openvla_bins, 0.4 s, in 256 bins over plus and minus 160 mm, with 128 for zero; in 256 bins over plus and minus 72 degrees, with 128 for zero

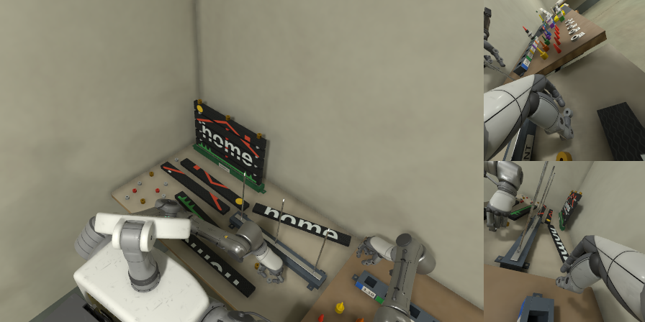R 451 366 1304, -25 63 74, -48 -74 46, 4, tips 16 36 135, 17 65 136, 7 47 80, -11 43 71. L 107 461 1358, -4 73 68, -89 -33 31, 12, tips 17 -31 122, 18 -72 123, 7 -47 78, -11 -43 70. Base. Camera 1270, 4 -73 -68

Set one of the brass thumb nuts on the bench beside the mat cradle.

128 128 128 128 128 128 10 128 128 128 128 128 128 128 128 128 128 128 128 93 92 142 132 120 121 41 128 129 128 128 127 128 128 128 128 128 128 128 128 128 128
